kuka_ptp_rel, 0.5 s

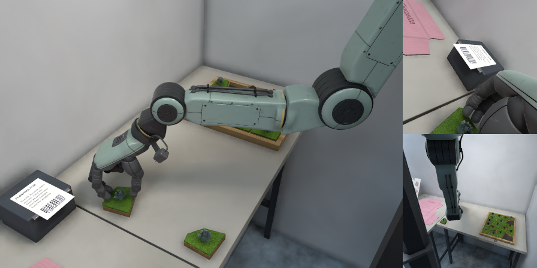R joints -65 11 81 1 -56 -3, 307 537 42, 0 0 -100, 39 92 0, 40, tips 20 27 149, 30 86 150, 9 86 150, -14 49 80. Torso joints 771. Base. Camera -337 622 671, 73 -33 -59, -40 -92 2

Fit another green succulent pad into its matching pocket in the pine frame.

PTP_REL {A1 -0.02, A2 0.10, A3 -0.92, A4 0.00, A5 0.81, A6 0.01}
GRIP(29.7)
SET_thumb({thumb_x -0.1, thumb_y 6.1, thumb_z 0.0})
SET_index({index_x 0.0, index_y -6.1, index_z 0.0})
SET_middle({middle_x 0.0, middle_y -6.1, middle_z -0.1})
